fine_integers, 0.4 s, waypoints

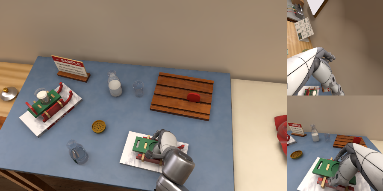R 404 -309 81, 20 48 -85, 91 -42 -3, 39, tips 12 10 134, 17 83 135, 7 48 68, -11 47 60. L 551 349 654, 58 -80 -17, -72 -60 35, 104, tips 9 10 133, 25 -112 135, 6 -113 135, -11 -113 131. Camera 28 -282 996, 55 -2 -83, -11 -99 -5
40358,-30884,8148,-23240,-14771,-6305,3916,1195,1012,13400,1659,8271,13547,664,4825,6753,-1067,4688,6025,55103,34901,65381,18589,-5497,13008,10370,877,987,13310,2492,-11248,13484,647,-11252,13532,-1140,-11326,13128

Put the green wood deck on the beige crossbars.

40334,-30824,8018,-23238,-14774,-6302,5339,1035,356,13319,1580,9932,13458,664,4589,7711,-1063,4540,6710,55111,34877,65393,18585,-5511,13017,10370,877,987,13310,2492,-11248,13484,647,-11252,13532,-1140,-11326,13128
